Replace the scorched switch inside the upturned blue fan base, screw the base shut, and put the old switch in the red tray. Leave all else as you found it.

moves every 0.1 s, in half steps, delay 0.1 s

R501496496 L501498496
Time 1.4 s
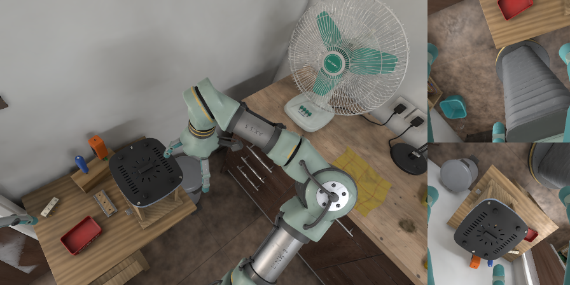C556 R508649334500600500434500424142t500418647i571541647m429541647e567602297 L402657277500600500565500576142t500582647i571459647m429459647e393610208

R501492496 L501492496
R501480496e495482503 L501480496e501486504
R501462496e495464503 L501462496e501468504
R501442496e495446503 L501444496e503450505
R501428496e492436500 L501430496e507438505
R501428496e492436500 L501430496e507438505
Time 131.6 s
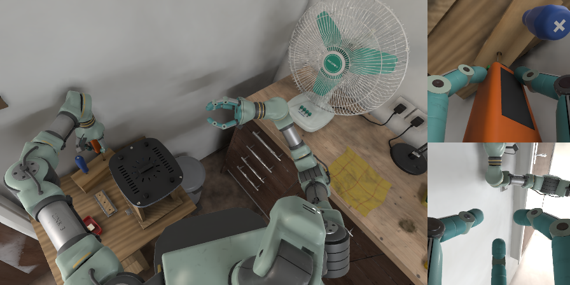C556 R520662390401504490507450414042t500471647i525515647m475514646e617691346 L415721382501600499411500455039t500529646i522489646m476483646e412650313

L501556496
L501544496
Rt500501500i499499500 L501526496
hold
hold
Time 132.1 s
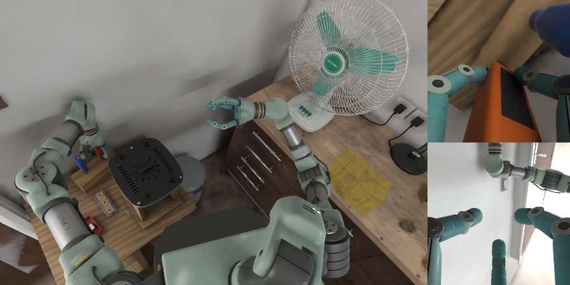C556 R520662390401504490507450414043t500470647i525515647m475515647e617691346 L415731382501600499411500455039t500529646i522489646m476483646e414656313

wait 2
L502496498t500486495i482508491m517513492
Lt500499500i499500500m501500500
Lt500502500i501499500m499500500
L501496496t500502500i502499500m498499500
Lt500503500i503498500m498499500
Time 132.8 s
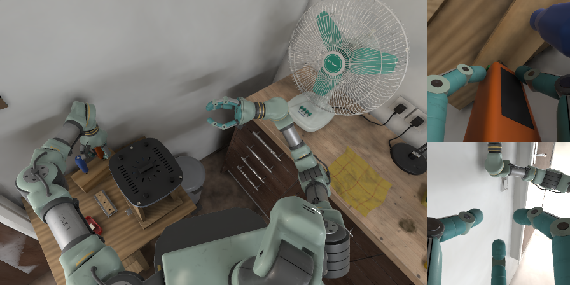C556 R520662390401504490507450414042t500471646i525514647m474515647e617691346 L415731382501600499411500455044t500531646i524488647m474482647e415657313

Lt500508500i510494500m493497500
Lt500511500i511493500m490497500
Lt500507500i509494500m492498500
Li504496500
Lm499500500
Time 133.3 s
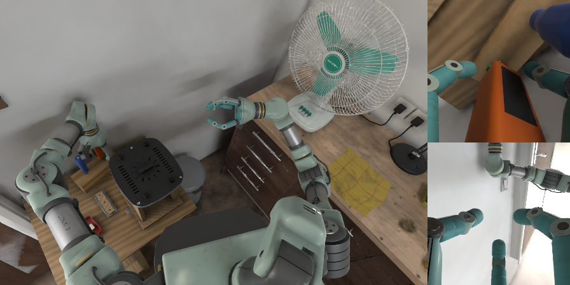C556 R520662390401504490507450414042t500471646i525514647m474515647e617691346 L415731382501600499411500455065t500541646i535481647m465479647e415657313

L501488496
L500468498
L500438498
L502404498
L503380496
L503366496
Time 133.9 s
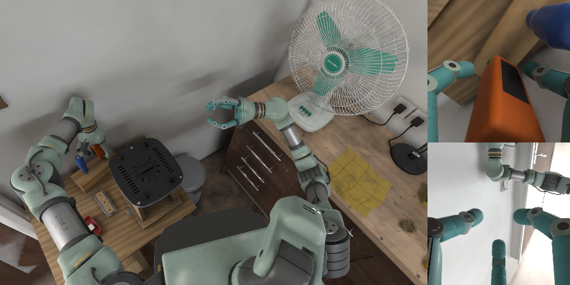C556 R520662390401504490507450414042t500471646i525514647m474515647e617691346 L415724382501600499411500455066t500541646i535480646m465479647e413653313

L501362496
L503360496
L501362496
L500362498
L501384496
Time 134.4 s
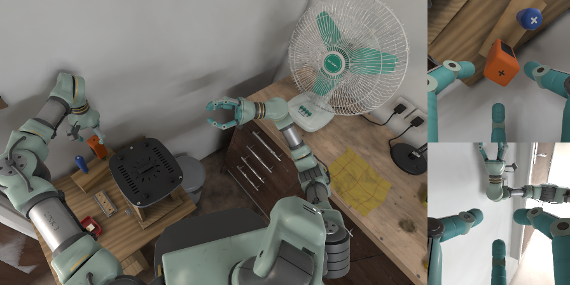C556 R520662390401504490507450414042t500471646i525514647m474515647e617691346 L415698382501600499411500455066t500541646i535480646m465479647e411637312

L503422496
hold
hold
hold
hold
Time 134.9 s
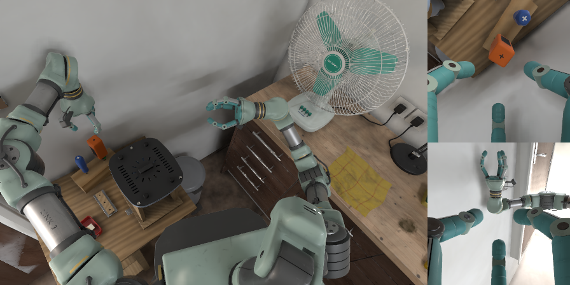C556 R520662390401504490507450414042t500471646i525514647m474515647e617691346 L415684382501600499411500455066t500541646i535480646m465479647e412628312

hold
hold
hold
hold
hold
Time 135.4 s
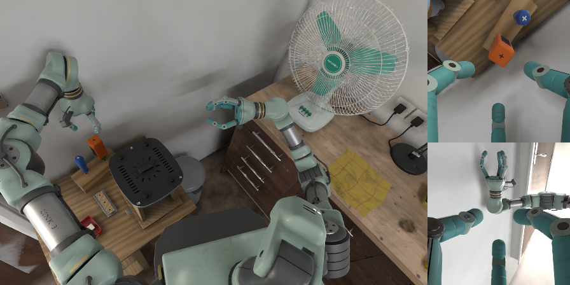C556 R520662390401504490507450414042t500471646i525514647m474515647e617691346 L415684382501600499411500455066t500541646i535480646m465479647e412628312

hold
hold
hold
hold
hold
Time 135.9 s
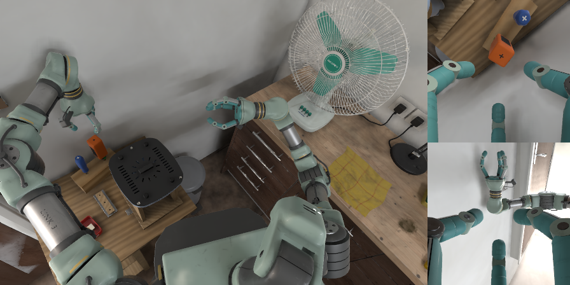C556 R520662390401504490507450414042t500471646i525514647m474515647e617691346 L415684382501600499411500455066t500541646i535480646m465479647e412628312

done
